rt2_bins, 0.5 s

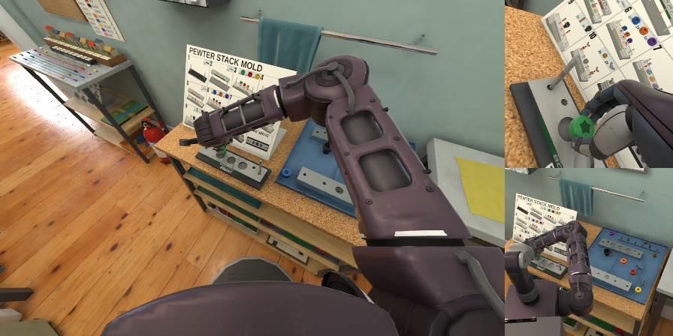R 517 94 61, 0 0 -100, 100 -4 0, 25, tips 13 20 104, 20 58 105, 4 57 105, -9 36 47, -18 35 43. Base. Camera 124 -3 509, 57 -2 -82, -3 -100 0

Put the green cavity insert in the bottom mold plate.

0 129 134 125 128 128 129 224 127 128 128 128 128 128 128 128 128 128 128 128 128 128 128 128 128 128
